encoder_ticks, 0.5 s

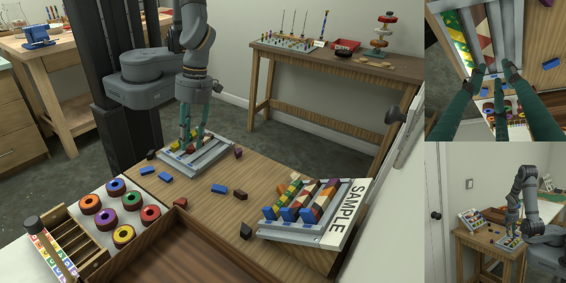R joints -55 91 17 133 -28 28 32, 369 -88 63, 2 -20 -98, 84 53 -9, 38. Torso joints 732. Base. Camera 829 -522 531, -52 61 -59, 76 64 -1
1422,3088,2238,3557,1725,2369,2417,38,732,0,0,2048

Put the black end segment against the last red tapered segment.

1619,2883,2334,3336,1886,2487,1879,38,732,0,0,2048
